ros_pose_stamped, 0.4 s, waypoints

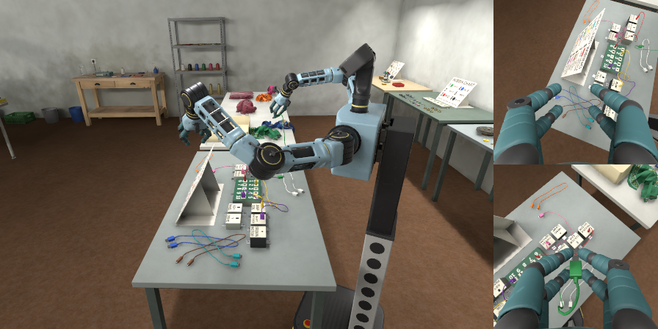R 546 -370 417, 48 -17 -86, -34 -94 0, 5, tips 19 -11 131, 19 11 131, -19 15 132, -19 -15 132. L 569 364 506, 39 -40 -83, -71 -70 0, 40, tips 19 28 131, 19 -28 131, -19 -28 131, -19 28 131. Base. Camera -100 1207 888, 43 -80 -43, -89 -46 -2
right_pose: {position: {x: 0.5458, y: -0.3698, z: 0.4167}, orientation: {x: 0.951, y: -0.165, z: 0.259, w: 0.045}}
right_gripper: {position: 0.0050}
right_thumb: {thumb_x: 0.0186, thumb_y: -0.0106, thumb_z: 0.1314}
right_index: {index_x: 0.0186, index_y: 0.0106, index_z: 0.1306}
right_middle: {middle_x: -0.0186, middle_y: 0.0146, middle_z: 0.1322}
right_ring: {ring_x: -0.0186, ring_y: -0.0146, ring_z: 0.1323}
left_pose: {position: {x: 0.5687, y: 0.3637, z: 0.5057}, orientation: {x: 0.883, y: -0.368, z: 0.271, w: 0.113}}
left_gripper: {position: 0.0402}
left_thumb: {thumb_x: 0.0186, thumb_y: 0.0283, thumb_z: 0.1313}
left_index: {index_x: 0.0186, index_y: -0.0281, index_z: 0.1314}
left_middle: {middle_x: -0.0186, middle_y: -0.0279, middle_z: 0.1310}
left_ring: {ring_x: -0.0186, ring_y: 0.0279, ring_z: 0.1308}
base: {forward: 0.0000, left: 0.0000, turn_left: 0.000}

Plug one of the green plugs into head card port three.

right_pose: {position: {x: 0.5530, y: -0.3721, z: 0.4128}, orientation: {x: 0.951, y: -0.165, z: 0.257, w: 0.044}}
right_gripper: {position: 0.0052}
right_thumb: {thumb_x: 0.0186, thumb_y: -0.0106, thumb_z: 0.1306}
right_index: {index_x: 0.0186, index_y: 0.0105, index_z: 0.1306}
right_middle: {middle_x: -0.0186, middle_y: -0.0243, middle_z: 0.1077}
right_ring: {ring_x: -0.0186, ring_y: 0.0244, ring_z: 0.1073}
left_pose: {position: {x: 0.5765, y: 0.3609, z: 0.5029}, orientation: {x: 0.883, y: -0.368, z: 0.268, w: 0.113}}
left_middle: {middle_x: -0.0186, middle_y: -0.0278, middle_z: 0.1314}
left_ring: {ring_x: -0.0186, ring_y: 0.0276, ring_z: 0.1310}
base: {forward: 0.0803, left: -0.0213, turn_left: 0.002}
